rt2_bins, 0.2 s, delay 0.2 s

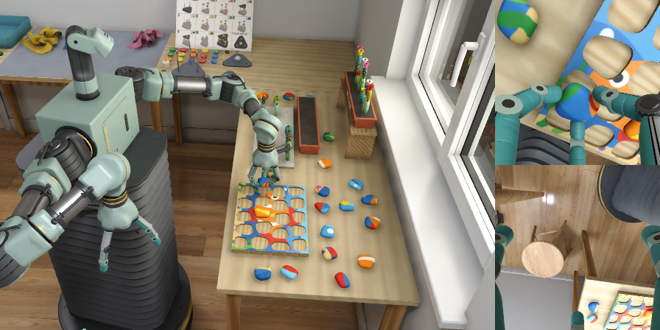R 280 -360 262, 0 0 -100, 17 99 0, 142, tips 0 -82 147, 71 41 147, -71 41 147. L 528 198 60, 0 1 -100, 95 -32 -1, 38, tips 0 27 146, 23 -14 146, -24 -14 146. Base. Camera 756 -1082 1181, -17 76 -63, 97 24 2

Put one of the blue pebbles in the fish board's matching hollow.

0 128 128 128 128 128 128 0 128 128 128 128 128 128 128 128 128 129 128 128 127 128 128 213 128 128 128 128 128 128 128 128 128 128 128 128
